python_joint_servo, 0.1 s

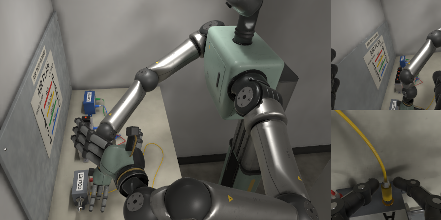R joints 66 -13 -95 40 -57 -24 48, 602 133 925, 27 9 -96, 1 100 9, 18, tips 0 -18 145, 23 83 142, 0 17 146, -23 85 142. L joints 27 79 2 93 -59 62 131, 511 360 1484, 28 -96 -10, -91 -23 -34, 126, tips 0 76 145, 23 -74 147, 0 -74 147, -23 -74 147. Torso joints 937. Base. Camera 472 839 1939, -15 -76 -63, -99 15 5
right.servo_j([1.146, -0.229, -1.651, 0.705, -0.997, -0.428, 0.839])
right.gripper.move(0.018)
right.move_thumb(0.000, -0.018, 0.145)
right.move_index(0.023, 0.083, 0.142)
right.move_middle(0.000, 0.017, 0.146)
right.move_ring(-0.023, 0.085, 0.142)
left.servo_j([0.479, 1.379, 0.041, 1.631, -1.036, 1.083, 2.279])
left.gripper.move(0.126)
left.move_thumb(0.000, 0.076, 0.145)
left.move_index(0.023, -0.074, 0.147)
left.move_middle(0.000, -0.074, 0.147)
left.move_ring(-0.023, -0.074, 0.147)
torso.move(0.937)
base.move(0.000, 0.000, 0.000)

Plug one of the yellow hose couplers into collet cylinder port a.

right.gripper.move(0.017)
right.move_thumb(0.000, -0.017, 0.145)
right.move_index(0.023, 0.103, 0.129)
right.move_middle(0.000, 0.017, 0.147)
right.move_ring(-0.023, 0.103, 0.129)
